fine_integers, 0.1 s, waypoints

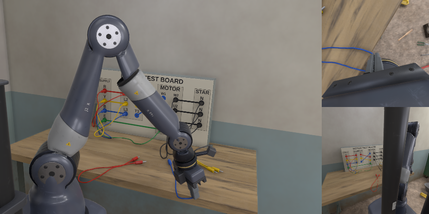R 288 -346 26, 25 -23 -94, -68 -73 0, 2. Base. Camera -459 -458 503, 92 30 -25, 32 -94 5
28782,-34578,2610,27675,-10897,4874,158,0,0,0

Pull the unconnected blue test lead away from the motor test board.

26972,-39594,2323,27852,-10592,4879,21,48,-6,4
